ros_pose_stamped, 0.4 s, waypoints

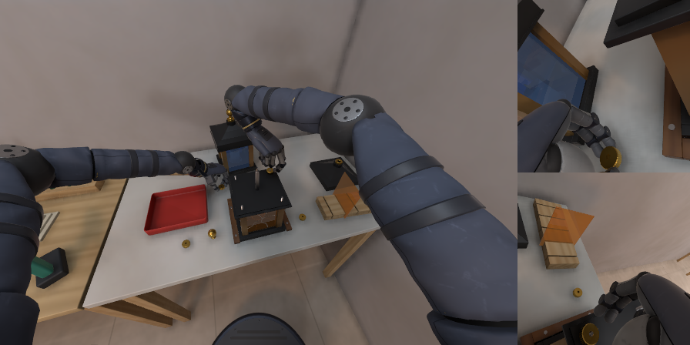R 562 -37 202, -1 -1 -100, -58 -81 1, 34, tips 15 23 124, 24 71 125, 7 72 125, -10 40 66, -21 39 59. L 614 160 34, 0 0 -100, -78 63 0, 18, tips 15 -30 124, 24 -64 125, 6 -61 125, -10 -43 57, -22 -42 52. Base. Head 0 45. Camera 131 1 592, 71 0 -70, 0 -100 0
right_pose: {position: {x: 0.5623, y: -0.0368, z: 0.2019}, orientation: {x: 0.952, y: -0.305, z: -0.001, w: 0.005}}
right_gripper: {position: 0.0336}
right_thumb: {thumb_x: 0.0153, thumb_y: 0.0226, thumb_z: 0.1241}
right_index: {index_x: 0.0242, index_y: 0.0708, index_z: 0.1253}
right_middle: {middle_x: 0.0066, middle_y: 0.0716, middle_z: 0.1252}
right_ring: {ring_x: -0.0098, ring_y: 0.0401, ring_z: 0.0660}
right_little: {little_x: -0.0214, little_y: 0.0395, little_z: 0.0594}
left_pose: {position: {x: 0.6137, y: 0.1598, z: 0.0336}, orientation: {x: -0.432, y: 0.902, z: -0.002, w: 0.002}}
left_gripper: {position: 0.0179}
left_thumb: {thumb_x: 0.0151, thumb_y: -0.0295, thumb_z: 0.1240}
left_index: {index_x: 0.0238, index_y: -0.0635, index_z: 0.1255}
left_middle: {middle_x: 0.0060, middle_y: -0.0614, middle_z: 0.1245}
left_ring: {ring_x: -0.0101, ring_y: -0.0426, ring_z: 0.0567}
left_little: {little_x: -0.0216, little_y: -0.0417, little_z: 0.0515}
base: {forward: 0.0000, left: 0.0000, turn_left: 0.000}
head: {pan: 0.001, tilt: 0.782}

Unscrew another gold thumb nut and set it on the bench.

right_pose: {position: {x: 0.5624, y: -0.0381, z: 0.2012}, orientation: {x: 0.953, y: -0.302, z: -0.001, w: 0.004}}
right_thumb: {thumb_x: 0.0155, thumb_y: 0.0228, thumb_z: 0.1241}
right_ring: {ring_x: -0.0098, ring_y: 0.0402, ring_z: 0.0661}
right_little: {little_x: -0.0213, little_y: 0.0395, little_z: 0.0594}
left_pose: {position: {x: 0.6137, y: 0.1593, z: 0.0332}, orientation: {x: -0.432, y: 0.902, z: -0.001, w: 0.001}}
left_gripper: {position: 0.0032}
left_thumb: {thumb_x: 0.0171, thumb_y: -0.0365, thumb_z: 0.1220}
left_index: {index_x: 0.0228, index_y: -0.0567, index_z: 0.1237}
left_middle: {middle_x: 0.0060, middle_y: -0.0604, middle_z: 0.1246}
left_ring: {ring_x: -0.0101, ring_y: -0.0426, ring_z: 0.0558}
left_little: {little_x: -0.0213, little_y: -0.0411, little_z: 0.0521}
head: {pan: 0.002, tilt: 0.783}
